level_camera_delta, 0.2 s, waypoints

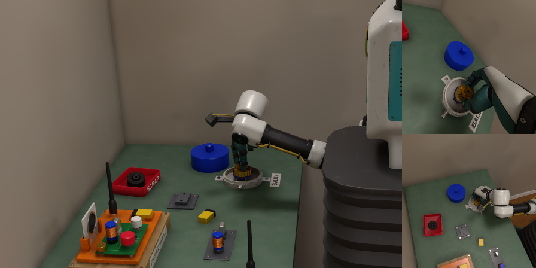R 62 774 1676, 1 100 0, -13 1 99, 33, tips 15 23 124, 25 71 125, 6 71 125, -10 41 59, -21 40 53. Base. Camera 827, -2 38 93, 100 6 0

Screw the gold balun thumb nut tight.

R501499501500442501501t500499500i499500500m500501500r500499505l501499501 B500500500
